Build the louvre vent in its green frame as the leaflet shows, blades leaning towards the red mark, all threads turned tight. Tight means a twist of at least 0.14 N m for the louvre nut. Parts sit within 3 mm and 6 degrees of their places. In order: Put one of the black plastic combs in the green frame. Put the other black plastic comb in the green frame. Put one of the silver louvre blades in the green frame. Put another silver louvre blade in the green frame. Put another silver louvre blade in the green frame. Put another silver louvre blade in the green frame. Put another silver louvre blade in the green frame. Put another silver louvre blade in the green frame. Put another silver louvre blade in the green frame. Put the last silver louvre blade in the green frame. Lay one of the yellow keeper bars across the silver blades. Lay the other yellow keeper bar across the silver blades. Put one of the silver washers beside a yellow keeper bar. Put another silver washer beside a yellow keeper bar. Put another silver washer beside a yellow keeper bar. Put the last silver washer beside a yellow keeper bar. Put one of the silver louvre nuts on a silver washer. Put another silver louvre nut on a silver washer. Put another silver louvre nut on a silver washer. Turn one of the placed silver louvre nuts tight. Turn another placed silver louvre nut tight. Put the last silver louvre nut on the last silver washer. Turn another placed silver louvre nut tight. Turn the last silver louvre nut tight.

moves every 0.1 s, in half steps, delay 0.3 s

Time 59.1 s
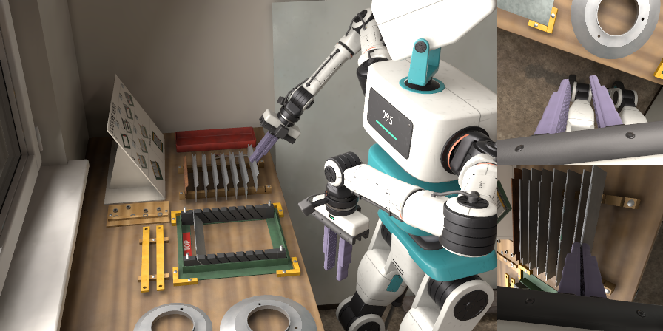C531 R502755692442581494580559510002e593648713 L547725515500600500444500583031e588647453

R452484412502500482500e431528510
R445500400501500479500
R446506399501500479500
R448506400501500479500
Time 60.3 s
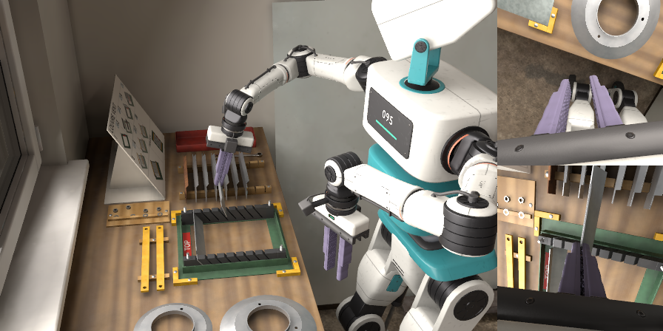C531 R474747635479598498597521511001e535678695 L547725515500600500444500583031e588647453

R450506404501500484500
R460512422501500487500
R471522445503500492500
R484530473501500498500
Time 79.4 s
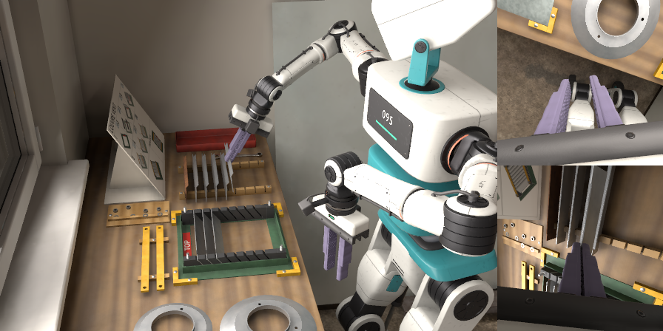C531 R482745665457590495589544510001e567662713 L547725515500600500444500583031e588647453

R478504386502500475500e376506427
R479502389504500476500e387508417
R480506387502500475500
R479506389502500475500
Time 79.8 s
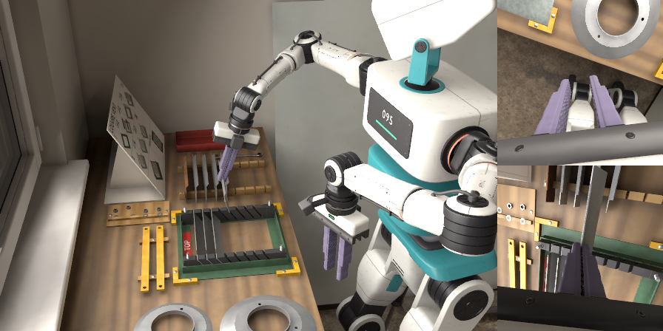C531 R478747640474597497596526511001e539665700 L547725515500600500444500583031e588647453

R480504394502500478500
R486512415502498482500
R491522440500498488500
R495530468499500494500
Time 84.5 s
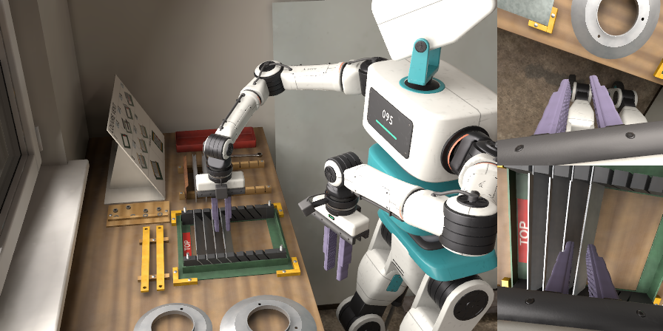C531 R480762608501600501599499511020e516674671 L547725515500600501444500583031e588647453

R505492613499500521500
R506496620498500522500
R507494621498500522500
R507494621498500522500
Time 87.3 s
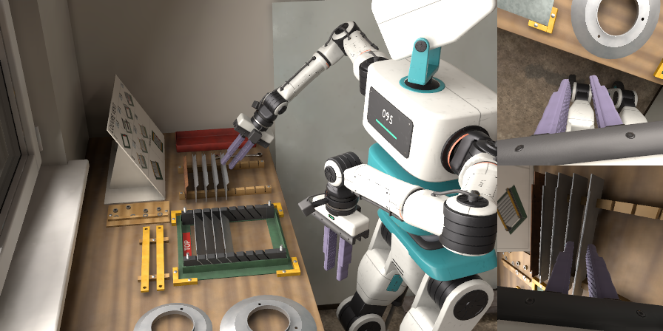C531 R480763691440580493579560509020e576663714 L547725515500600501444500583031e588647453

hold
hold
hold
R499500502500500500480
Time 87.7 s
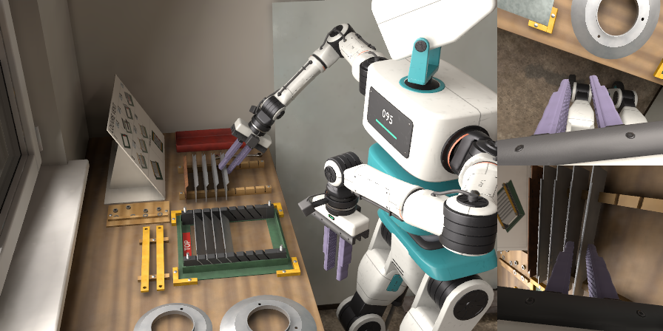C531 R479765689440580493579560509020e574664714 L547725515500600501444500583031e588647453

hold
R500500500
hold
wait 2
R500492500
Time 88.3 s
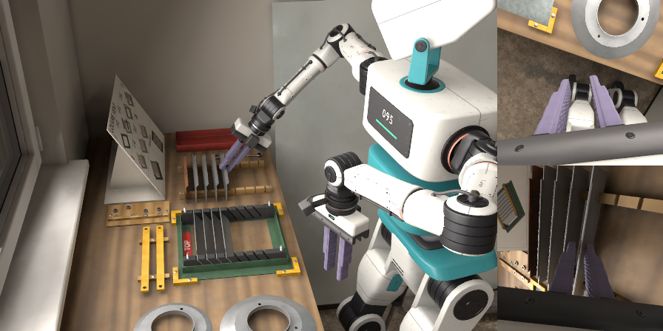C531 R479765690440580493579560509003e574664714 L547725515500600501444500583031e588647453

R502476501
R503456499e533494505
R501440498
R497428486501498498500
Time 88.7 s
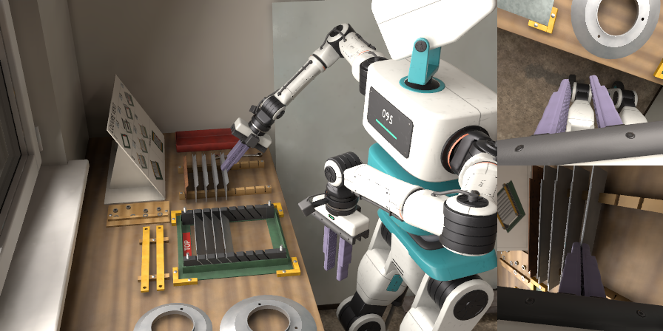C531 R479764690440580493579560509001e574664714 L547725515500600501444500583031e588647453

R498424466502498494500
R497442434501500487500
R496478400502500478500
R494504380501500472500
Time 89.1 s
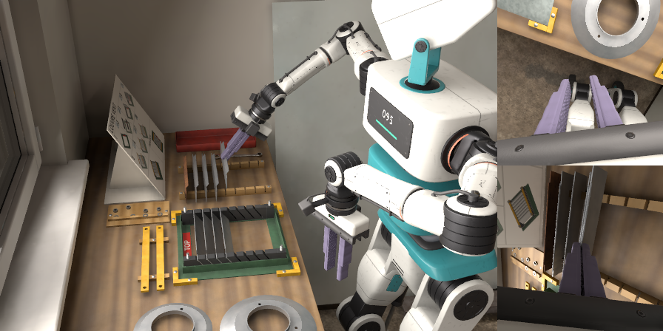C531 R479750687441581493580559510001e582661715 L547725515500600500444500583031e588647453

R496510374502502471500
R498508375504502472500
R499506376503500473500
R499506376501500472500e375502431
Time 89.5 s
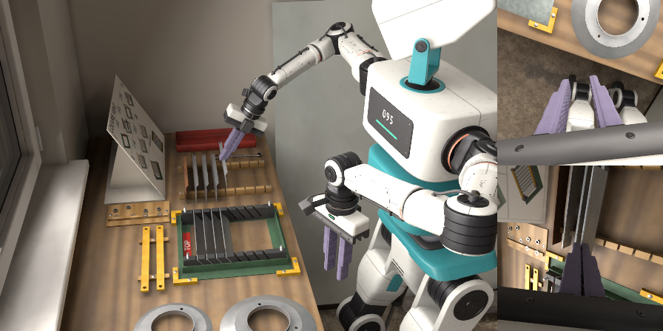C531 R479746665456590495589544511001e562663711 L547725515500600500444500583031e588647453

R498506375501500472500
R497506376503500473500
R499508376504500472500
R500510390502498475500
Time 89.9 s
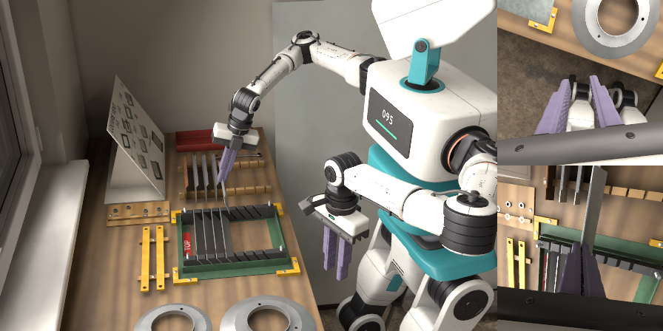C531 R479747638476597498597524511001e534664696 L547725515500600500444500583031e588647453

R500516412500498481500e444506414
R501524443500500488500
R499530473
R500526493
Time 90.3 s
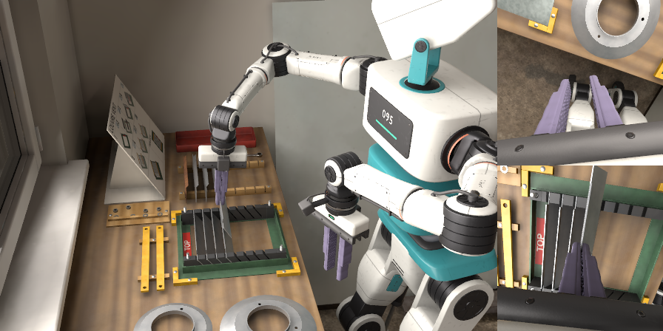C531 R479749613497600501599503512001e517666674 L547725515500600500444500583031e588647453

R499512502
R499502502
R500500500500500500500
hold
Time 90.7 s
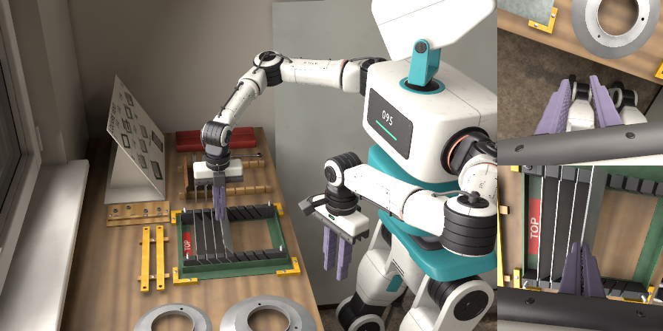C531 R479755607500600501599500512001e515668670 L547725515500600500444500583031e588647453

hold
R502500501
R505504503498502499500
R508508503
R509510501497502498500
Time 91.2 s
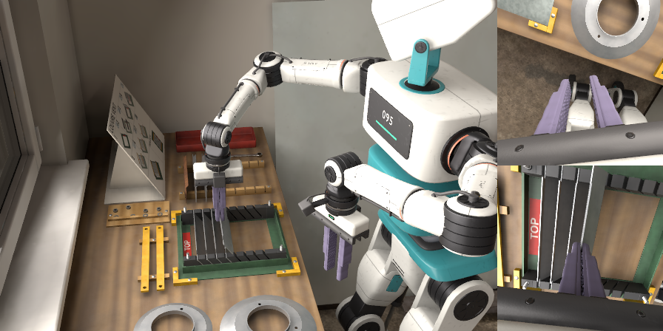C531 R479755607500600501599500512001e515668670 L547725515500600501444500583031e588647453

R509512501496502500500
R512516500496502500500
R513520501496502500500
R514520504496504500500
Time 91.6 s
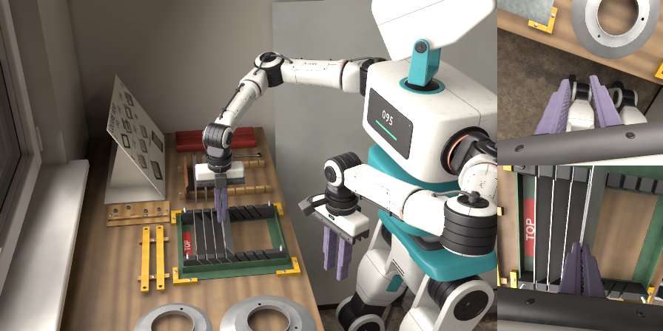C531 R481757608501600498600499510001e516669672 L547725515500600501444500583031e588647453

R513516506
R510512507
R508512505
R509514501503498499500
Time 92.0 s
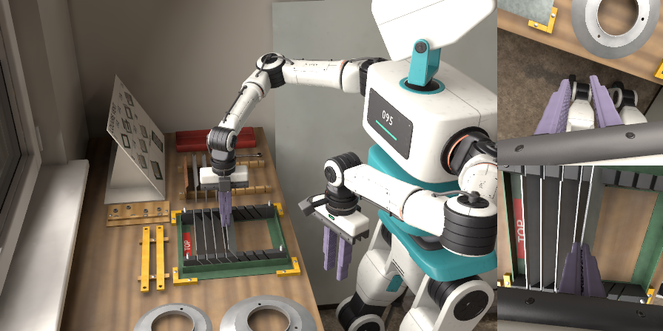C531 R484761609501600496600499508001e518671674 L547725515500600501444500583031e588647453

R508512498506496499500
R509512497507496500500
R508510495506496502500
R507506497
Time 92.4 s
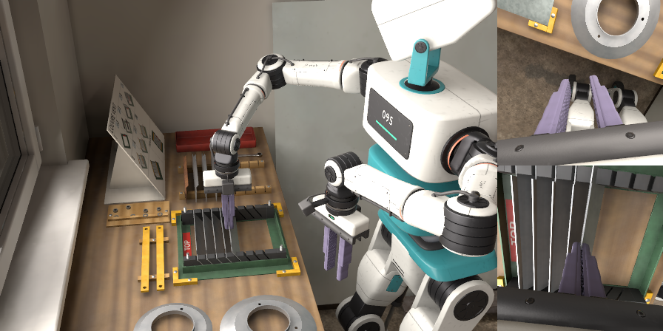C531 R485764609501600498600499509001e518672674 L547725515500600501444500583031e588647453

R503502499
hold
R500500500
hold
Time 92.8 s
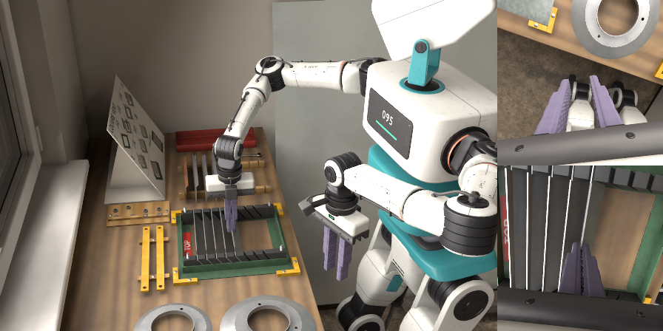C531 R487766609501600500599499511001e517673672 L547725515500600501444500583031e588647453

R500500500500500500519
hold
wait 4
R500498500
R500484500
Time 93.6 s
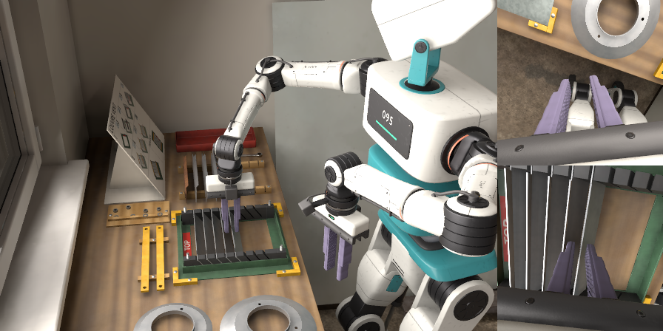C531 R487766609501600500599499511020e517673672 L547725515500600501444500583031e588647453

R501468503
R499450513501500503500
R497444531501500506500
R491460568500500512500e538470563
R489484602498500518500
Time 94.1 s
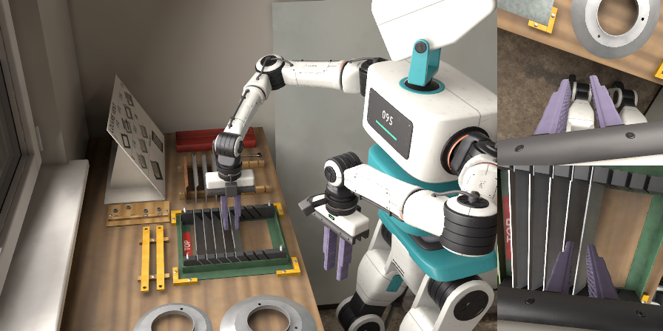C531 R487761609500600500599500511020e518670675 L547725515500600501444500583031e588647453

R489496617496500521500
R489496619498498522500
R488494618498498522500
R488494618498500522500
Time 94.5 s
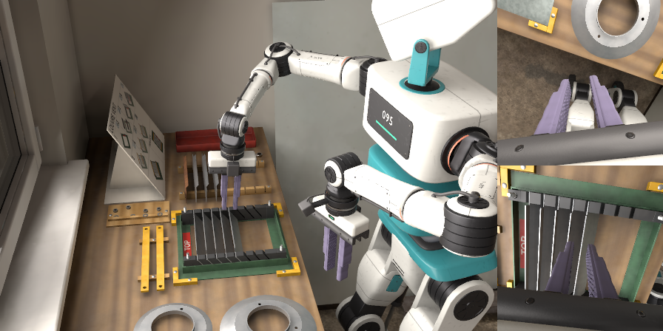C531 R484754626489599499599511511020e530666692 L547725515500600501444500583031e588647453

R488494621499502521500
R488494621500500522500
R487494620499500523500
R487492620498500522500
